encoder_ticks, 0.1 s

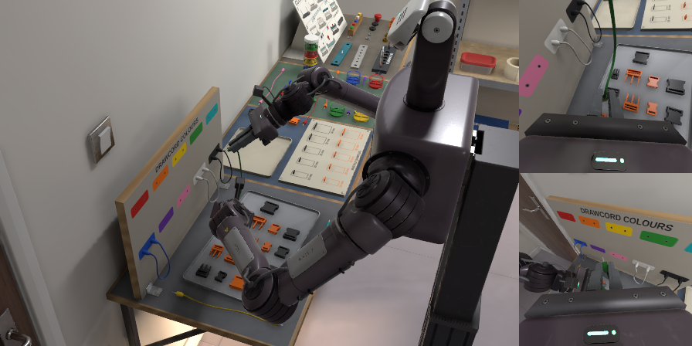R joints 11 41 -7 127 -62 -37 77, 520 -140 323, 70 43 -58, 49 -87 -5, 10. L joints 41 23 -69 83 -32 -18 25, 520 -96 108, 32 -66 -68, -95 -19 -27, 10. Torso joints 860. Base. Camera 23 1070 1276, 26 -74 -63, -94 -33 0
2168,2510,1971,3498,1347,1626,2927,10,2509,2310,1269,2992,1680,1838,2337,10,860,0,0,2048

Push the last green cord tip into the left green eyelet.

2152,2505,1980,3485,1377,1602,2929,0,2530,2365,1250,3036,1721,1875,2224,0,860,0,0,2048
